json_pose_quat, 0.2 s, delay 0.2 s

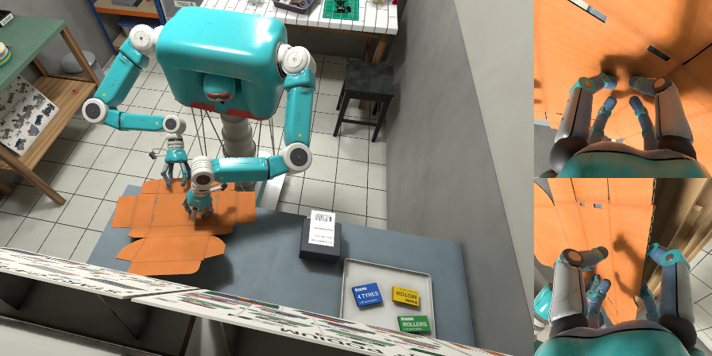R 414 -79 790, 77 24 -59, -61 55 -57, 54, tips 0 -34 123, 34 0 123, 0 34 123, -34 0 123. L 515 43 799, 23 -19 -95, -2 98 -20, 28, tips 0 19 123, 20 0 123, 0 -22 123, -22 0 123. Base. Camera 903 414 1747, -52 -16 -84, -26 96 -2
{"right": {"position": [0.414, -0.079, 0.790], "rotation": [0.441, -0.461, 0.763, -0.107], "gripper": 0.054, "thumb": [0.000, -0.034, 0.123], "index": [0.034, 0.000, 0.123], "middle": [0.000, 0.034, 0.123], "ring": [-0.034, 0.000, 0.123]}, "left": {"position": [0.515, 0.043, 0.799], "rotation": [0.116, -0.022, 0.988, -0.101], "gripper": 0.028, "thumb": [0.000, 0.019, 0.123], "index": [0.020, 0.000, 0.123], "middle": [0.000, -0.022, 0.123], "ring": [-0.022, 0.000, 0.123]}, "base": [0.000, 0.000, 0.000]}

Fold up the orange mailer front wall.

{"right": {"position": [0.420, -0.077, 0.826], "rotation": [0.441, -0.460, 0.763, -0.107], "ring": [-0.035, 0.000, 0.123]}, "left": {"position": [0.515, 0.042, 0.786], "rotation": [0.111, -0.021, 0.988, -0.105], "gripper": 0.037, "thumb": [0.000, 0.029, 0.127], "index": [0.030, 0.000, 0.126]}}
